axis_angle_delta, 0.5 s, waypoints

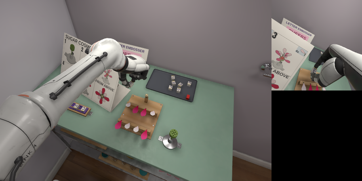R 653 19 1074, 1 0 -100, 96 -29 1, 10, tips 21 43 176, 22 85 179, 9 63 92, -14 60 82, -31 58 74. Base. Camera 194 -188 1634, 58 23 -78, 37 -93 0

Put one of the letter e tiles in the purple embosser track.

position: -4.9 5.5 -1.2; rotation: 0.00 0.01 -1.00 35.2; gripper: 0.0; thumb: 0.0 0.6 -0.1; index: 0.1 -0.6 -0.2; middle: 0.0 -0.1 0.1; ring: 0.0 -0.1 0.0; little: 0.1 0.0 0.0
base: 0.0 0.0 0.0
